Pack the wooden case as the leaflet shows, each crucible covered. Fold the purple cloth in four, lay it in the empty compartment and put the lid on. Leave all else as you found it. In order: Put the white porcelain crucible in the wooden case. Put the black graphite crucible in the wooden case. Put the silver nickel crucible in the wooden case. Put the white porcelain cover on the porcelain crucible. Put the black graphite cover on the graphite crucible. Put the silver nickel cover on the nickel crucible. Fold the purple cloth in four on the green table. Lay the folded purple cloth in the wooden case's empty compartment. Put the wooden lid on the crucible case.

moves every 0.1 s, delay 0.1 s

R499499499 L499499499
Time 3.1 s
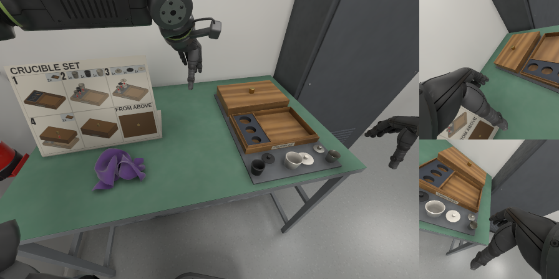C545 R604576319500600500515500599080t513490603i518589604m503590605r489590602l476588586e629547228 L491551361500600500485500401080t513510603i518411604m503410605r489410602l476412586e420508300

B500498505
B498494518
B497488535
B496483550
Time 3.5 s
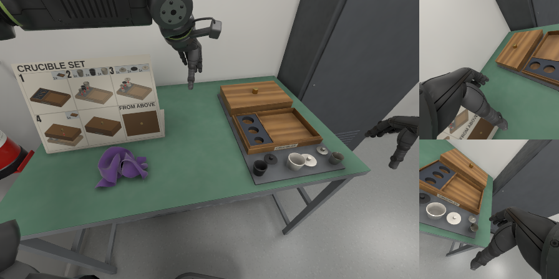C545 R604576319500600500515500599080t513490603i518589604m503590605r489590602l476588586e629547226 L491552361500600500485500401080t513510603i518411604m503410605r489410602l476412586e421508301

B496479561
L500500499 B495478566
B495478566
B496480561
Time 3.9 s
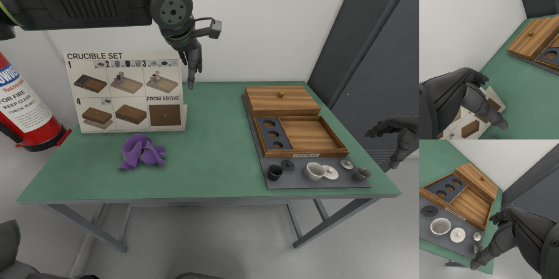C545 R604576319500600500515500599080t513490603i518589604m503590605r489590602l476588586e628547225 L491551361500600500485500401080t513510603i518411604m503410605r489410602l476412586e421508302

B497483551
B497488536
B498493519
hold
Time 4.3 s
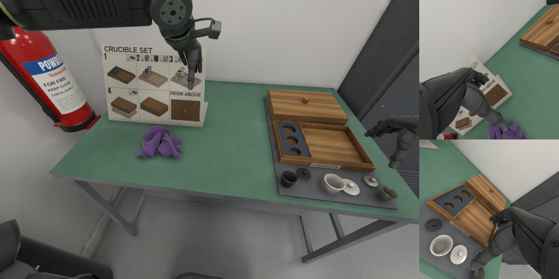C545 R604576319500600500515500599080t513490603i518589604m503590605r489590602l476588586e629547227 L490552361500600500485500401080t513510603i518411604m503410605r489410602l476412586e420508301

hold
hold
hold
hold
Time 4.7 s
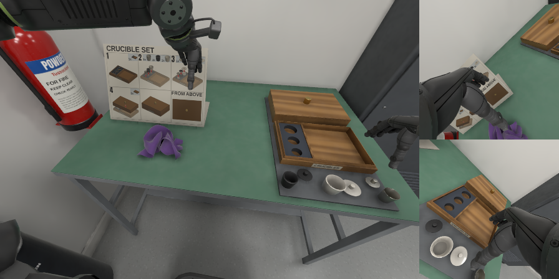C545 R604576319500600500515500599080t513490603i518589604m503590605r489590602l476588586e630547228 L491552361500600500485500401080t513510603i518411604m503410605r489410602l476412586e420508300

hold
Rr500498500
Ri501500500m501500500r500479500l501492504
Ri502500500r501454487l503466504
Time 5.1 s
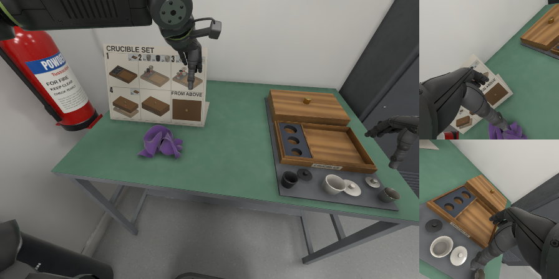C545 R604576319500600500515500599080t513490603i518589604m503590605r489588602l476588586e629547228 L491551361500600500485500401080t513510603i518411604m503410605r489410602l476412586e420508300

Rm502500500r502451465l506448486
Rr502468455l505457464
Rr501490470l503480464
Rr501499487l500497478
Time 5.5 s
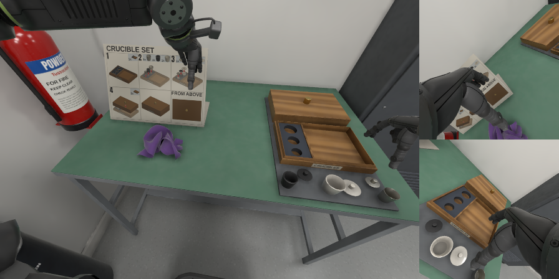C545 R604576319500600500515500599080t513490603i520589604m505590605r491534563l482532564e629547228 L491551361500600500485500401080t513510603i518411604m503410605r489410602l476412586e420508300

Rr500500496
R498500499500499500500t500503501i500494501m500497500l500501496
R497501498500496500500t500509501i500492501m500491500
R495504498500492500500t500510501m500490500
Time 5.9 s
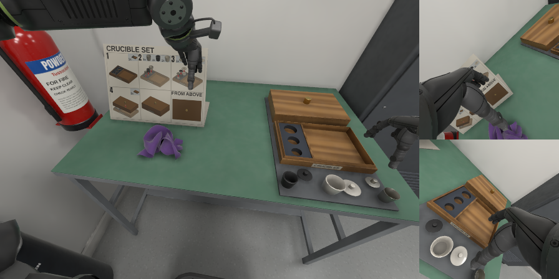C545 R604576319500600500515500599080t513491604i520585605m505588605r492534556l482533551e629547228 L491551361500600500485500401080t513510603i518411604m503410605r489410602l476412586e420508300

R493507497500488500500t500505500i500495500m500495500
R492510496500484500500t500501500i500499500
R491511495500481500500t500510501i500494501m500495500r500500498l500500499
R490512495501480500500t500501500i501500500m500499500r500500499l501500500
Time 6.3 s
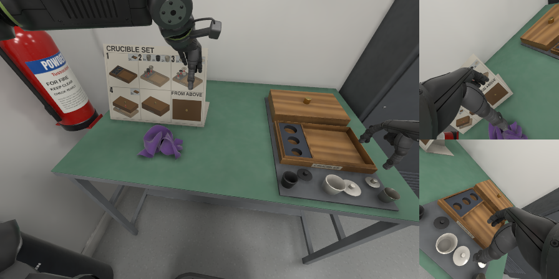C545 R602579318500600500499500600069t513499605i520579605m505580605r492534556l482533550e630548227 L491551361500600500485500401080t513510603i518411604m503410605r489410602l476412586e420508300

R489513495501479500500t500508500i500496500m500496500r500500499l501500499
R489513495500479500500t500496499i500502499m500501500r500500501l500500501
R489513495500478500500
R489512495500478500500i500502500
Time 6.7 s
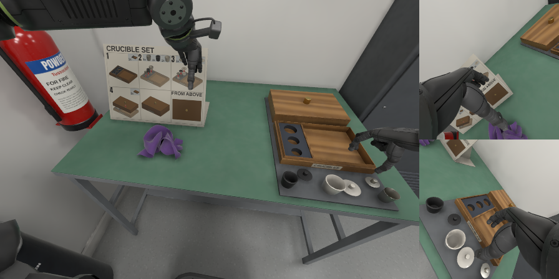C545 R598584317500600500474500597062t513503605i520577605m505578605r492534555l482533550e630551225 L491551361500600500485500401080t513510603i518411604m503410605r489410602l476412586e420508300

R489513495500479500500t500498500
R489513495500479500500
R489513495500479500500
R489513495500479500500
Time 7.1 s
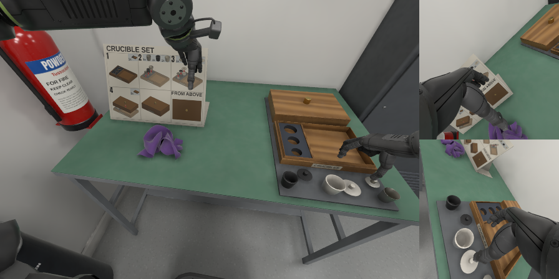C545 R595589315500600500450500587066t513500604i520579605m505579605r492534556l482533550e630551225 L491551361500600500485500401080t513510603i518411604m503410605r489410602l476412586e420508300

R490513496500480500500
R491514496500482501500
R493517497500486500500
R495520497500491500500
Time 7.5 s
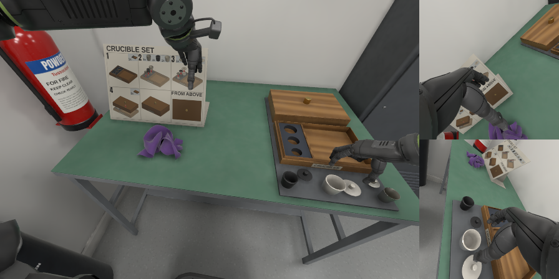C545 R592594314500600500432500573066t513500604i520578605m505579605r492534556l482533550e630550227 L491551361500600500485500401080t513510603i518411604m503410605r489410602l476412586e420508300

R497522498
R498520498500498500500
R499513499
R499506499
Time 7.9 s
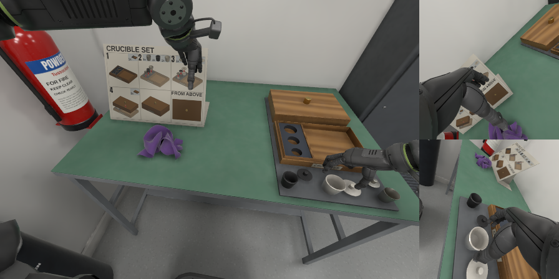C545 R591601314500600500427500569066t513500604i520578605m505579605r492534556l482533550e630551229 L491551361500600500485500401080t513510603i518411604m503410605r489410602l476412586e420508300

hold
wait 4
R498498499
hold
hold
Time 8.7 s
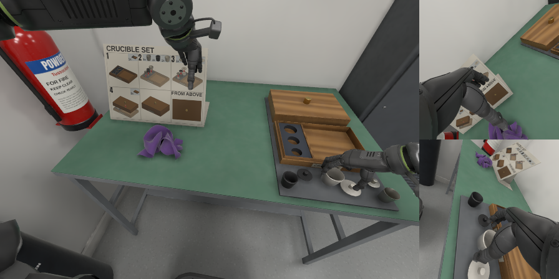C545 R591602314500600500427500569066t513500604i520578605m505579605r492534556l482533550e630551229 L491551361500600500485500401080t513510603i518411604m503410605r489410602l476412586e420508300

hold
R501499506
R502500514e500495515
R503500519e499493520
R503501519e499495519
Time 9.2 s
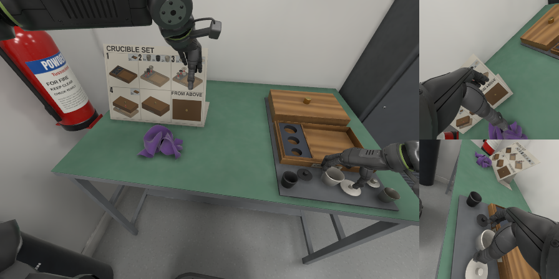C545 R591602316500600500427500569066t513500604i520578605m505579605r492534556l482533550e630550231 L491551361500600500485500401080t513510603i518411604m503410605r489410602l476412586e420508300

R502500513
R500500506
hold
hold
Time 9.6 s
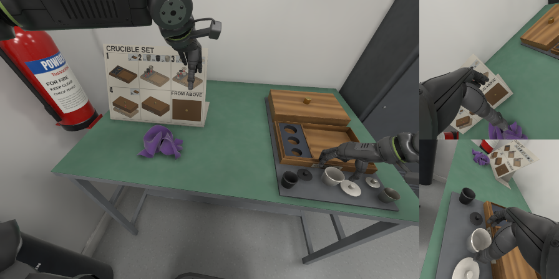C545 R592602321500600500427500569066t513500604i520578605m505579605r492534556l482533550e629549236 L491552361500600500485500401080t513510603i518411604m503410605r489410602l476412586e420508300

hold
R499506500
R499512501t500503500i500498500m500497500
R499515501t500509500i500492500m500492500
R499514500t500512500i500489500m500488500
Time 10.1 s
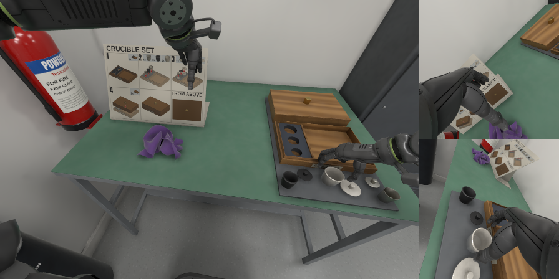C545 R592604321500600500427500569065t513500604i520578605m505578605r492534556l482533550e629549236 L491552361500600500485500401080t513510603i518411604m503410605r489410602l476412586e420508300

R499509499t500508500i500489500m500488500
Rt499500500i500500499m500499500
Rt500506500i500499500m500499500r500500499l501500499
Rt501514499i500496500m500496499r500500497l501500498
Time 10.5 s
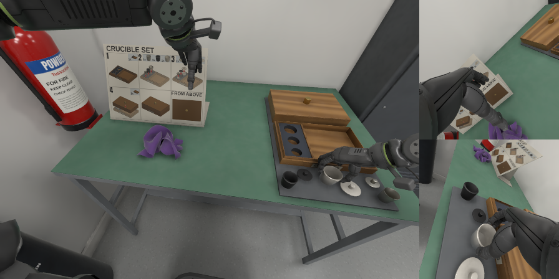C545 R592608322500600500427500569046t513509605i520567605m505567606r492534556l482533550e629549237 L491552361500600500485500401080t513510603i518411604m503410605r489410602l476412586e420508300

Rt501520497i499491499m500491498
Rt501517497m500490498l500500498
Rt501518497i499489499m500488498r500500498l500500498
Rm500488497r500500498
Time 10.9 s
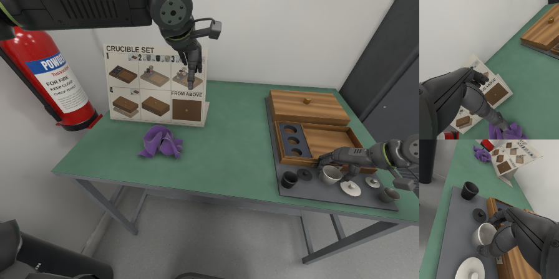C545 R592608321500600500427500569042t513513604i520567605m505568605r492534553l482533548e629549237 L491552361500600500485500401080t513510603i518411604m503410605r489410602l476412586e420508300

Ri499490499r500500498l501500498
Rr500500498
hold
R499497499i499491499m499490498r500500498l500500498
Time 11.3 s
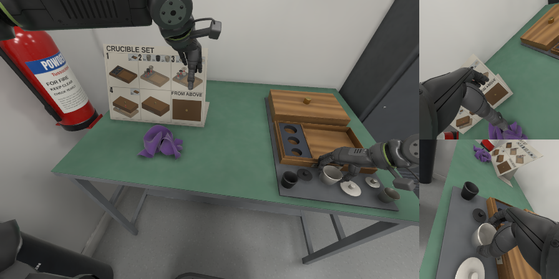C545 R592608321500600500427500569042t513512605i520566605m506567605r492534551l483533546e629549237 L491552361500600500485500401080t513510603i518411604m503410605r489410602l476412586e420508300

R499488499
R499475500
R498463504
R496457511r500501499l500501499
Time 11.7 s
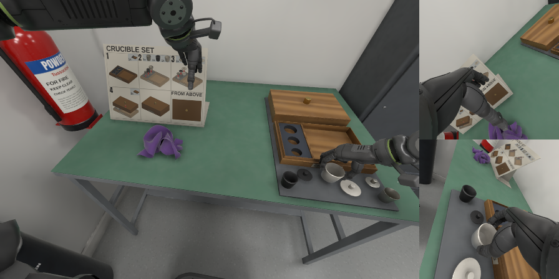C545 R592603322500600500427500569042t513512605i520566605m505567605r492533549l482533544e629549237 L491552361500600500485500401080t513510603i518411604m503410605r489410602l476412586e420508300

R491467528500499500500e493480531
R486481546500498500500
R483493559500497500500
R481498564500497500500t500519497r500501499l500501499
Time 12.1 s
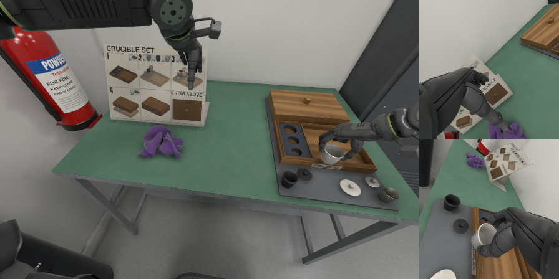C545 R589593333500600499426500567042t513512605i520566605m505567605r492534548l482534543e627543245 L491551361500600500485500401080t513510603i518411604m503410605r489410602l476412586e420508300

R480499566501497500500
R480499565501497500500e464498566
R481499565501497500500e458502564
R481500562501497499500e453507561
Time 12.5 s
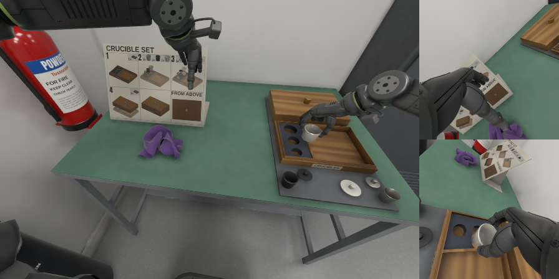C545 R583593355499600499423500564042t512512605i520566605m505567605r492535547l482535542e618540267 L491551361500600500485500401080t513510603i518411604m503410605r489410602l476412586e420508300

R484505552502498499500e456511552
R487510538
R493517522502499500500
R497521509
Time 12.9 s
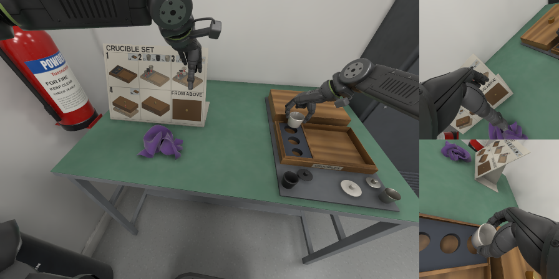C545 R578595372500600499422500562042t512512605i520566605m505567605r492535547l482535542e604543285 L491552361500600500485500401080t513510603i518411604m503410605r489410602l476412586e421508299

R499517502
hold
R500502499
hold
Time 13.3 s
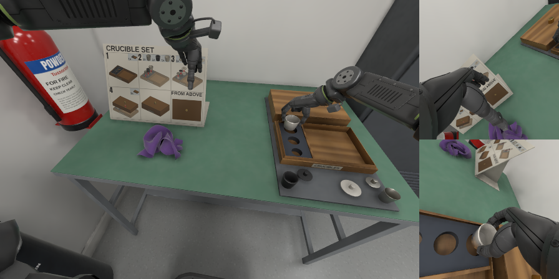C545 R578600374500600500421500562042t512512605i520566605m505567605r492535547l482535542e601547288 L490551361500600500485500401080t513510603i518411604m503410605r489410602l476412586e420508299

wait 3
R500499498
hold
R500499498
hold
hold
R501506498
R502513498
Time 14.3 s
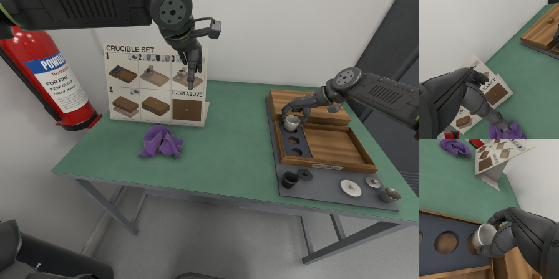C545 R578600374500600500421500562042t512512605i520566605m505567605r492535547l482535542e601547288 L491551361500600500485500401080t513510603i518411604m503410605r489410602l476412586e420508299

R502516499
R501514499t500514498i499493499m501492499r499501500
R500509499t500505500i500498500m500497500r500501500
Rt500499500i500501500m500501500r500499500
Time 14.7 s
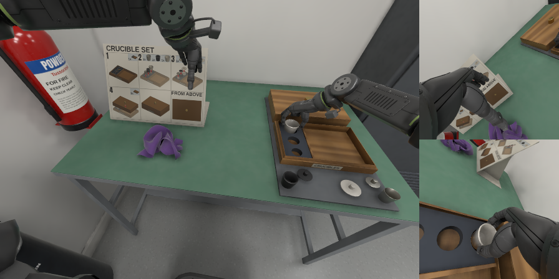C545 R579605374500600500421500562042t512511605i520566605m505567606r492536547l482535542e601550288 L490551361500600500485500401080t513510603i518411604m503410605r489410602l476412586e420508299

Ri500502500m499502500r500499500
Rt500499500i500502500m500502500
Rt500499500i500503500m500503500
Rt500495500i500506500m500506500r500500501l500499501
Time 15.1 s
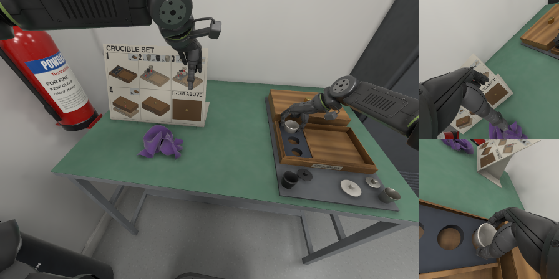C545 R579606374500600500422500562047t512509605i520568605m505569606r492535547l482535542e601550288 L491551361500600500485500401080t513510603i518411604m503410605r489410602l476412586e420508299

Rt500494500i500506500r500499503l501498502
Rt500496500l500499503
Rr500499506l500499503
Rl500499505
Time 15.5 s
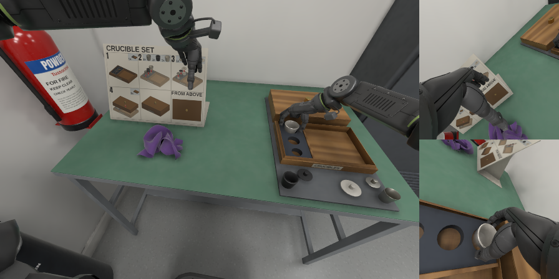C545 R579606374500600500421500562057t512504605i520574606m505574606r492534550l482534545e601550288 L491551361500600500485500401080t513510603i518411604m503410605r489410602l476412586e420508299

hold
hold
R499488499r500500501
R499477498t501501500m501500500r500500501l500500501
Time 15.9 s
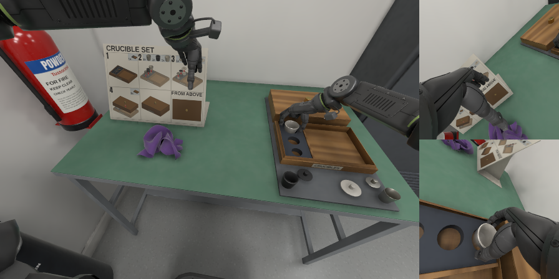C545 R579606374500600500421500562058t512504605i520574606m505574606r492533554l482533549e601550288 L491551361500600500485500401080t513510603i518411604m503410605r489410602l476412586e420508299

R498465495t501503500i500498500m501498499
R496462488500501500500t501500500i500499500m500500499e508476490
R490470473t500503500i500498500m500498500
R485483457499502500500t500499500i500501500m500501501
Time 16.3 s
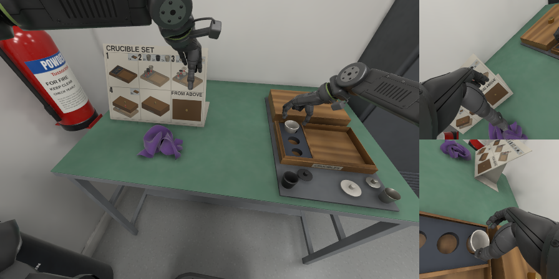C545 R578595372500600501422500562055t513505605i520573605m505573605r492533555l482533550e603545286 L491551361500600500485500401080t513510603i518411604m503410605r489410602l476412586e420508299

R481494445499502500500
R479499440500503500500m500501500e530484458
R478501438500503500500e526485458
R477502438
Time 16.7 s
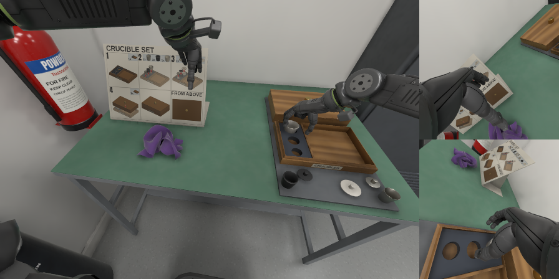C545 R572593354501600501424500565056t513505605i520574606m505574606r492533555l482533550e613538273 L490551361500600500485500401080t513510603i518411604m503410605r489410602l476412586e420508299

R477502437499502501500
R477502438499502501500e519504463
R478503440499503501500
R480504446
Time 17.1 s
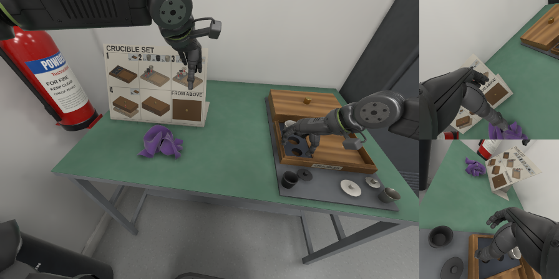C545 R564594333500600501426500567057t513505605i520574605m505574605r492533555l482533550e621535259 L491551361500600500485500401080t513510603i518411604m503410605r489410602l476412586e420508300

R484509458e511513478
R489515471499501500500e507515488
R494520484
R497521492
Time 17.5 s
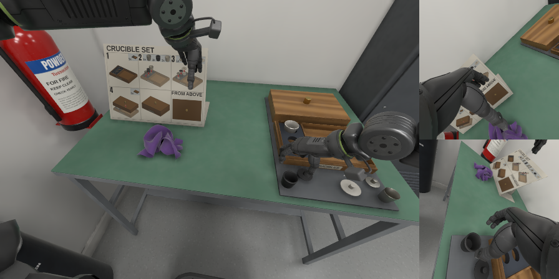C545 R559597320500600501427500569057t513505605i520574606m505574605r492533555l482533550e625539250 L491551361500600500485500401080t513510603i518411604m503410605r489410602l476412586e421508300

R499515496
R499507498
hold
hold
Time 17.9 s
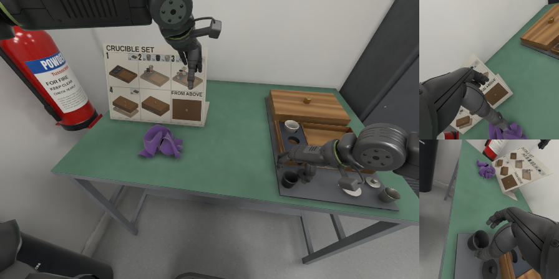C545 R559602318500600500427500569057t513505605i520574606m505574605r492533555l482533550e626542250 L491551361500600500485500401080t513510603i518411604m503410605r489410602l476412586e420508300

hold
hold
hold
R499499500
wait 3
R499507500
R499514501t500501500i500498500m500497500
R499517501t500506500i500492500m500492500
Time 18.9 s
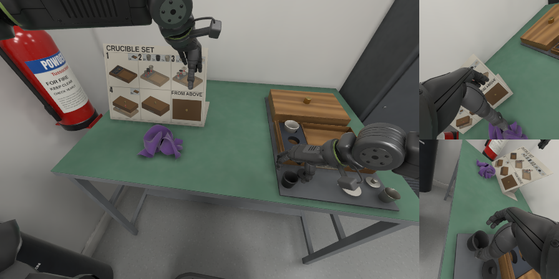C545 R559602319500600500427500569057t513505605i520574606m505574605r492533555l482533550e626542250 L491551361500600500485500401080t513510603i518411604m503410605r489410602l476412586e421508300

R500516500t500510500i500489500m500488500
R499510500t500510500i500489500m500488500
R499505499t500510500i500493500m500495500
Rt500502500i500494500
